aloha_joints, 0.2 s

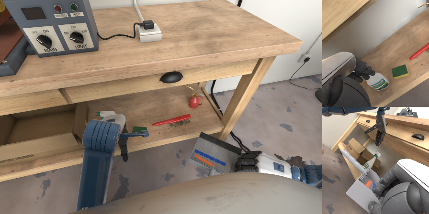R joints -29 92 -49 102 37 56 -1, 301 -476 128, 37 43 -83, 45 70 56, 0, tips 22 64 172, 28 83 177, 5 80 176, -18 79 173, -39 83 155. L joints 4 1 -31 139 -16 -108 22, 506 55 312, 0 0 -100, -100 0 0, 136, tips 21 15 175, 30 -148 177, 6 -149 178, -18 -150 173, -40 -147 146. Torso joints 55. Head -14 48. Camera 129 -22 921, 65 -16 -75, -24 -97 0
[0.075, 0.020, -0.539, 2.418, -0.280, -1.893, 0.384, 1.00, 0.021, 0.015, 0.175, 0.030, -0.148, 0.177, 0.006, -0.149, 0.178, -0.018, -0.150, 0.173, -0.040, -0.147, 0.146, -0.515, 1.609, -0.851, 1.784, 0.654, 0.973, -0.015, 0.00, 0.022, 0.064, 0.172, 0.028, 0.083, 0.177, 0.005, 0.080, 0.176, -0.018, 0.079, 0.173, -0.039, 0.083, 0.155, 0.055, -0.244, 0.838]

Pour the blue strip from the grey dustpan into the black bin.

[0.075, 0.020, -0.540, 2.418, -0.281, -1.893, 0.384, 1.00, 0.021, 0.015, 0.175, 0.030, -0.148, 0.177, 0.006, -0.149, 0.178, -0.018, -0.150, 0.173, -0.040, -0.147, 0.146, -0.567, 1.627, -0.921, 1.755, 0.677, 1.083, -0.073, 0.00, 0.022, 0.083, 0.163, 0.028, 0.060, 0.168, 0.006, 0.071, 0.171, -0.018, 0.078, 0.173, -0.039, 0.083, 0.155, 0.055, -0.247, 0.839]
